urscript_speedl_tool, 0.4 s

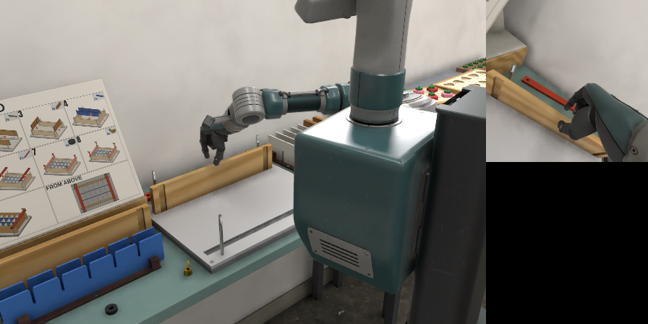R -100 555 1191, -12 98 13, -63 -17 76, 13, tips 15 27 124, 15 67 125, 7 43 74, -10 40 66, -21 40 59. Base. Camera 660, -1 43 90, 100 3 0

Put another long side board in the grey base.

speedl(in_tool([0.207, -0.034, -0.026, 0.00, 0.00, 0.05]), a=5)
rq_move(220)
set_thumb([0.000, 0.000, 0.000])
set_index([0.000, 0.000, 0.000])
set_middle([0.000, 0.000, 0.000])
set_ring([0.000, 0.000, 0.000])
set_little([-0.001, -0.003, 0.002])
set_base([0.000, 0.000, 0.000])
